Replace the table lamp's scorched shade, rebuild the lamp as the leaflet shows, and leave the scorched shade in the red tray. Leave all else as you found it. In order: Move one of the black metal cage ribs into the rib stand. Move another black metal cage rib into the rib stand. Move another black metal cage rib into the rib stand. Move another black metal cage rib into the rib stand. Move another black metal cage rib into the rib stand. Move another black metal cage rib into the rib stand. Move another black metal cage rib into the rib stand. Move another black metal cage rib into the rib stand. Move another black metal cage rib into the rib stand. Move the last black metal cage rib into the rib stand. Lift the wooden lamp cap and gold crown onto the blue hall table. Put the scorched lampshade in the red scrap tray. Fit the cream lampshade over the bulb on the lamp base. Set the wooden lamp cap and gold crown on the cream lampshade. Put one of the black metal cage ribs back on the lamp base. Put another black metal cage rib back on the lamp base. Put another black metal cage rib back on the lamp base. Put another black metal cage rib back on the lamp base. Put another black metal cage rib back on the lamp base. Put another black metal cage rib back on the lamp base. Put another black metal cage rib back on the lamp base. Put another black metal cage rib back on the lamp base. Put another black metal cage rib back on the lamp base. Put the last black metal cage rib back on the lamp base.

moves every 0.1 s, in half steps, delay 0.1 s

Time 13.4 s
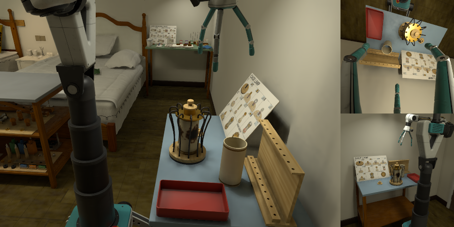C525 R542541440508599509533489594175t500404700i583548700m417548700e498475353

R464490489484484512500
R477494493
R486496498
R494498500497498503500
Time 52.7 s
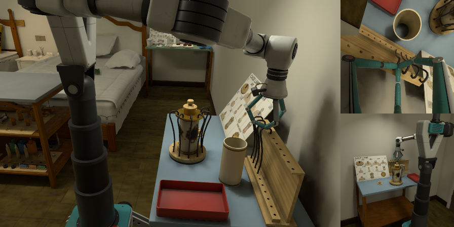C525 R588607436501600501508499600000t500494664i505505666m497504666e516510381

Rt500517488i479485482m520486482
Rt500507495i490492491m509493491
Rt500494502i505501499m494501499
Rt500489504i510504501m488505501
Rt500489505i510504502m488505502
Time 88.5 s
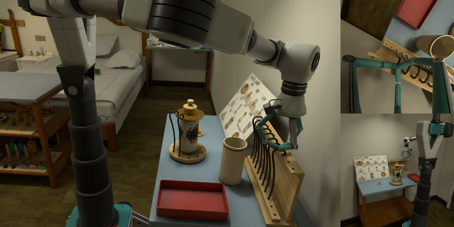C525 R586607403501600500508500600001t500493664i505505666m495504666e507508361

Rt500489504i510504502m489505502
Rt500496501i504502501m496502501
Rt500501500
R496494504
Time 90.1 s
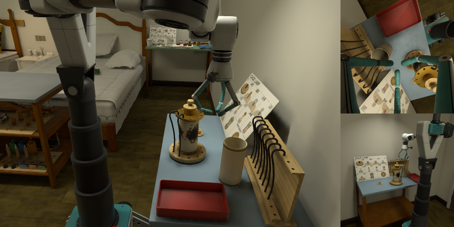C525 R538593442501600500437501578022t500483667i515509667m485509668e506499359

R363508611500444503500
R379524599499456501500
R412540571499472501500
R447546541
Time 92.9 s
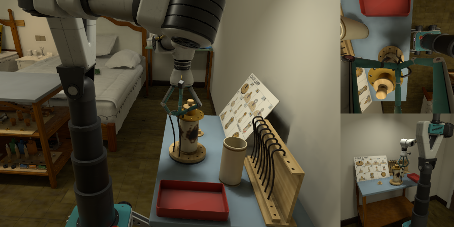C525 R515606459500600500417500556000t500494663i504506665m496505665e513509372

R548456441500516500500
R576462404500532500500
R594468380500544500500
R605470368500554500500e438472410
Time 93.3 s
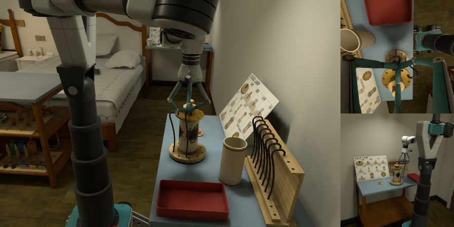C525 R523599449500600500424500564000t500494663i504506665m496505665e509504364

R607474362500560500500e437474417
R612470364499564499500
R613470368499568499500
R625472381499568499500
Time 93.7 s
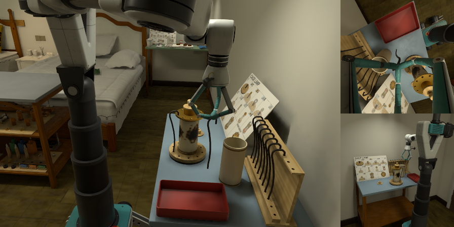C525 R544595424500600501454499589000t500494663i504506665m496505665e498499348

R636480396500568500500
R644496406500564500500e517498518
R645510410500558500500
R635520412499550499500
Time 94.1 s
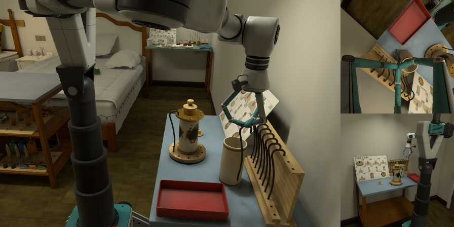C525 R567594407499600501489499599000t500494663i504506665m496505665e499499349

R620526417500540497500
R586530437498526496500
R553530459
R525528482
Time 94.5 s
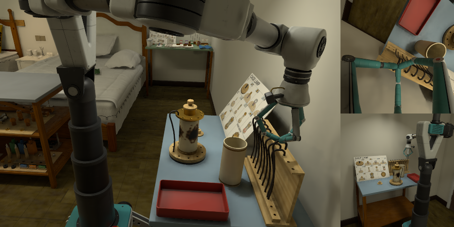C525 R584599396500600502507498600000t500494663i504506665m496505665e503503355

R508522494
R500514500
hold
hold
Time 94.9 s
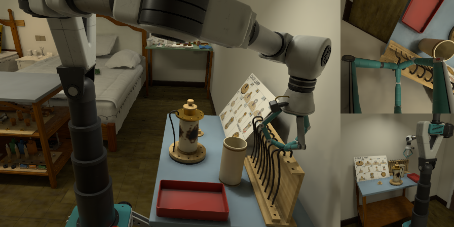C525 R585602394501600501508499600000t500494663i504506665m496505665e504505356

hold
R497500503
R496502502501500499500
R495506503
R496508502
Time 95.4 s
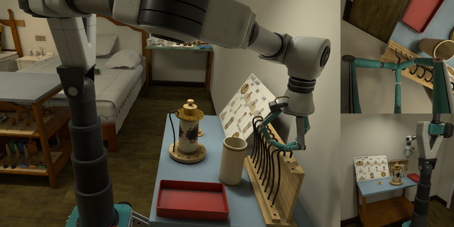C525 R585602394501600501508499600000t500494663i504506665m496505665e504505356

R497512503
R499514501
R497516503
R497516503e505506507
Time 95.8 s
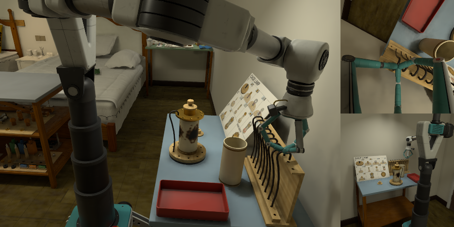C525 R585605394502600502508498600000t500494663i504506665m496505665e504506356

hold
R497504503
hold
hold
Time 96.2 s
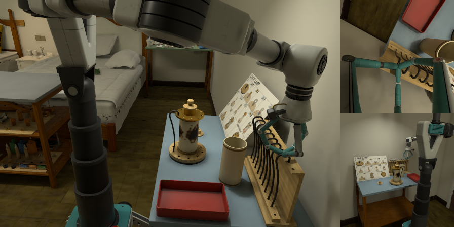C525 R585607395502600502508498600000t500494663i504506665m496505665e504506356

hold
Rt500516490i482486485m519486484
Rt500505497i492493493m508493493
Rt500493503i506500500m494501500
Rt500489504i511503502m489504502
Rt500488505m489504502
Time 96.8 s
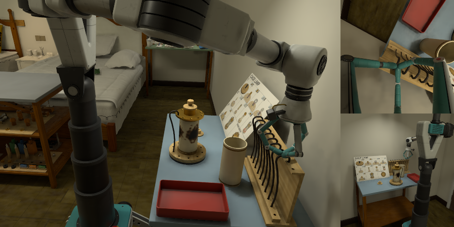C525 R585607395502600502508498600010t500488666i509505665m491506666e504506356

Rt500494502
Rt500499501m498501501
Rt500501500
R493488507
R482472517
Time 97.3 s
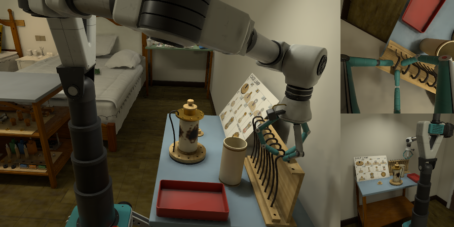C525 R585607395502600502508498600023t500482668i515508667m484509668e504506356

R458458540500496500500
R426454571500492500500
R395458599499486501500e480476474
R376460617499482501500e485478481
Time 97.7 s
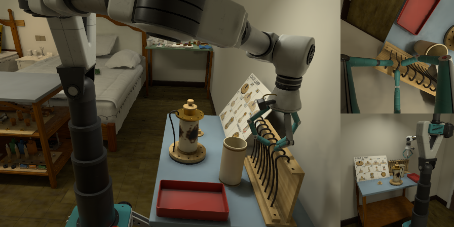C525 R576600404502600502504498600023t500482668i515508667m484509668e501503352

R369466625499480501500e494482492
R367468628499478501500e503484503
R365474629500476503500e511490512
R367474630500474503500e518490522
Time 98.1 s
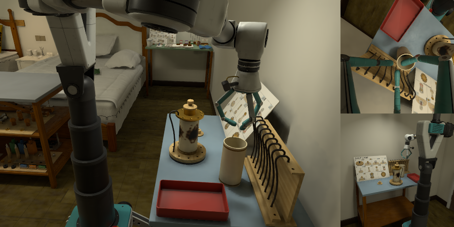C525 R554595424502600500492500600023t500482668i515508667m484509668e501500352

R365478632500474503500e527496535
R365482632500474503500e535500548
R365488632500474503500e545502567
R367494633500476503500
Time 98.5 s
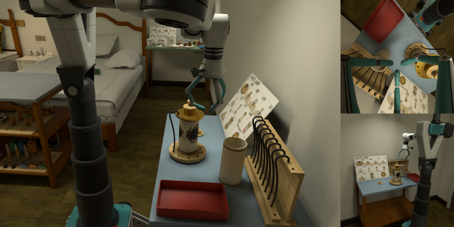C525 R532592445501600500477500597023t500482668i515508667m484509668e507499360

R372506627499478501500
R382522620499482501500
R405538594500488503500
R437548561
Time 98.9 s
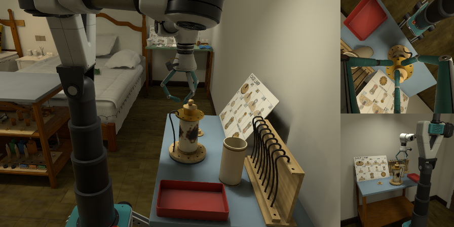C525 R513595465500600499467501594023t500482668i515508667m484509668e515503377

R466546532
R485536511
R495522503
hold
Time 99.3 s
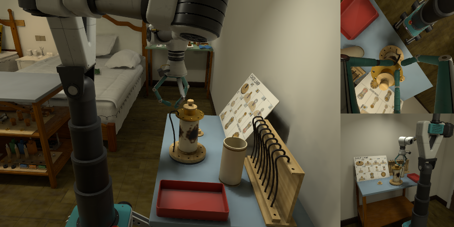C525 R509602468499600500466500594023t500482668i515508667m484509668e516508380

hold
hold
hold
R497512503
R497524503
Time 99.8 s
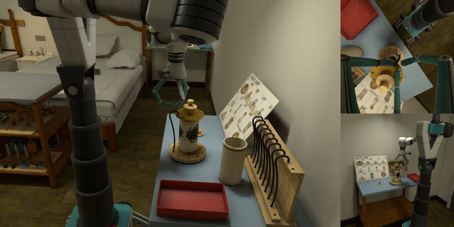C525 R509603468500600500466500594023t500482668i515508667m484509668e516509380

R496528502
R497522500t500503500i498499501m503499500
R499512501t500505500i496498501m505498500
Rt500505500i496498500m505497500
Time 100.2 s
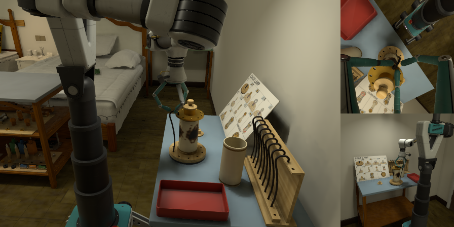C525 R509607468499600500466500594018t500485668i513507668m487508668e516512380

Rt500505500i495497500m504497500
Rt500505500i495497500m504497500
Rt500505500i495498500m505497500
Rt500504497i496497497m505497497
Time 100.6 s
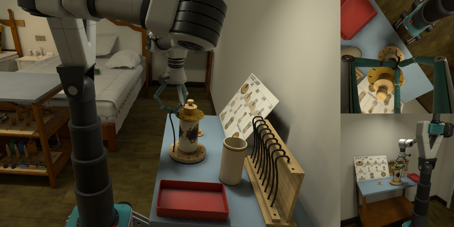C525 R509607468499600500466500594007t500490669i508505668m492505668e516512381

Rt500513490i486491489m514491489
Rt500521483i478486481m521486481
Rt500522483i476485480m523485480
R496496502t500518488i479485482m521485482
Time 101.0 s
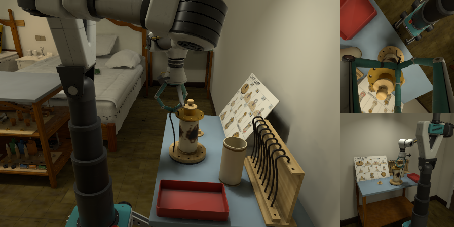C525 R509607468499600500466500594000t500494663i504505665m495505665e516512381

R496480502t500518488m522485482
R500462497i478485481e499472489
R514446470500502497500e489456461
R532440435500504497500e473444425
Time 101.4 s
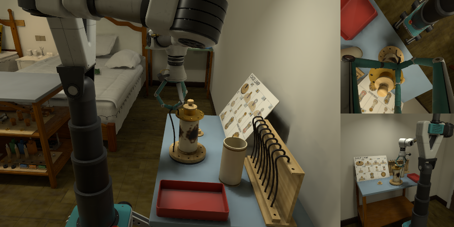C525 R509603467500600500466500594000t500494663i504505666m495505665e516509379

R552438394500510500500
R567440369500514500500
R584450358500518500500
R599462360500520500500
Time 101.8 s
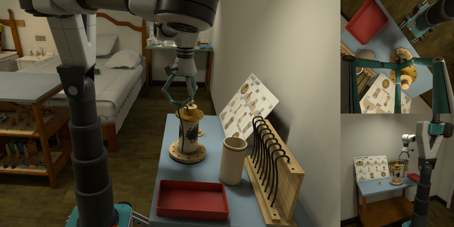C525 R520594448500600501472499596000t500494663i504505666m495505665e507500360

R615478369500522500500
R626492377500524500500
R632502382499524499500e462496458
R635508382499524499500e476498473
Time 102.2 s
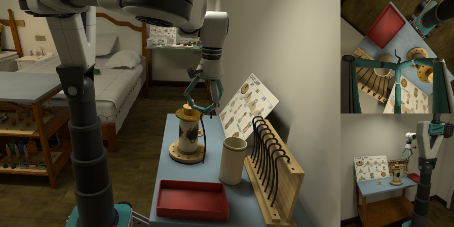C525 R540591427500600502485498599000t500494663i504505666m495505665e497498348

R635510382499524499500e486498485
R635512382499524499500e497502495
R634512381500522497500
R631514381500520497500
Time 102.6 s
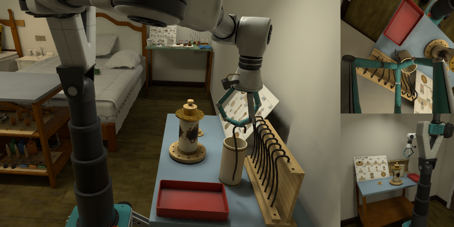C525 R562594407500600502498498600000t500494663i504505666m496505665e496498347

R621516386500516497500
R608520398499514499500
R579524423
R551526452
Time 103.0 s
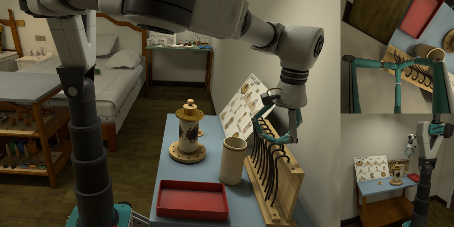C525 R581597390500600502507498600000t500494663i504505666m495505665e500502351

R524526476
R508520491e508510510
hold
hold
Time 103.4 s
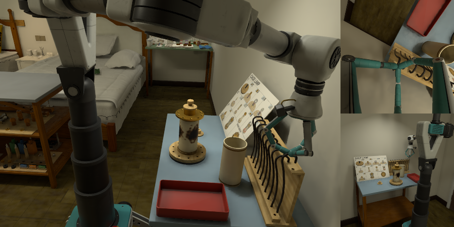C525 R585601386500600502507498600000t500494663i504505666m496505665e502503353

R497500503
R497498503500500497500
hold
hold
